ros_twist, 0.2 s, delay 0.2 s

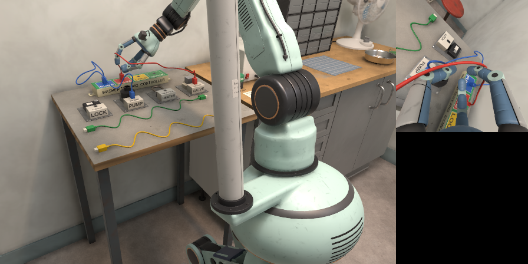R 523 179 942, 12 78 -61, 96 7 28, 24, tips 0 -21 147, 15 11 146, -18 11 146. Base. Camera -489 557 1317, 70 -49 -52, -56 -83 3

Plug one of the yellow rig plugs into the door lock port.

twist: {linear: {x: -0.203, y: 0.093, z: 0.002}, angular: {x: 0.29, y: 1.15, z: -0.82}}
gripper: {position: 0.026}
thumb: {thumb_x: 0.000, thumb_y: 0.000, thumb_z: 0.000}
index: {index_x: 0.008, index_y: -0.004, index_z: -0.001}
middle: {middle_x: 0.000, middle_y: 0.000, middle_z: 0.000}
cmd_vel: {linear: {x: 0.001, y: -0.001}, angular: {z: 0.00}}
